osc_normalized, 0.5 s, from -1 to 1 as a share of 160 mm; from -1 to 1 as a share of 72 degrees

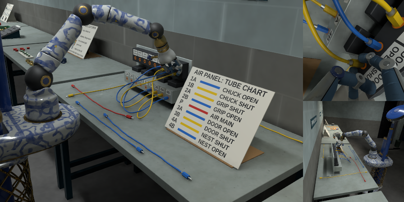R 684 -130 192, 48 1 -88, 87 4 48, 29, tips 0 29 103, 17 10 147, -17 9 146. Base. Camera -276 -1269 609, 55 76 -36, 81 -58 2

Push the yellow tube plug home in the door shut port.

[-0.081, 0.002, -0.006, 0.007, -0.022, -0.022, 0.61, 0.000, 0.000, 0.000, 0.000, 0.000, 0.000, 0.000, 0.000, 0.000, 0.000, 0.000, 0.000]
